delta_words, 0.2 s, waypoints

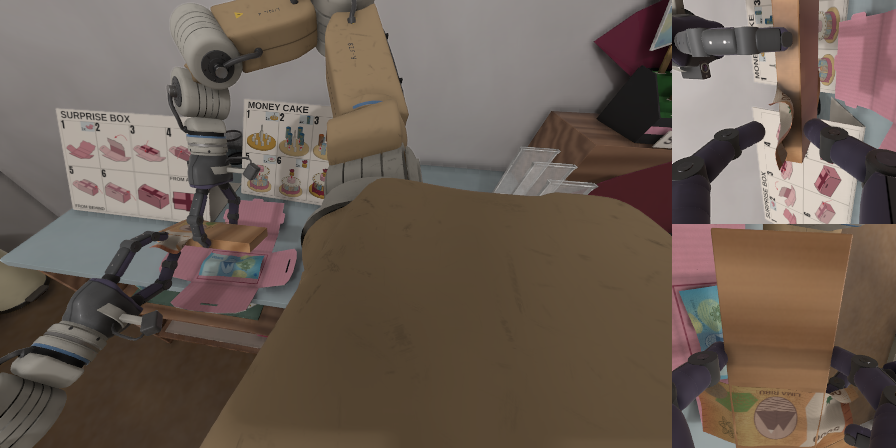R -228 331 292, -7 91 -42, -14 -42 -89, 70, tips 0 -47 146, 0 39 146. L -300 319 243, 15 9 98, -1 100 -9, 28, tips 0 23 146, 0 -22 146. Base. Head -80 46. Camera 1345, 0 73 69, 100 0 0

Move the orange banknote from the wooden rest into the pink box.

R left 1 away 1 close 15t500527496i500462489 L right 0 tipaway 0 close 9t500495500i500504500 E505500
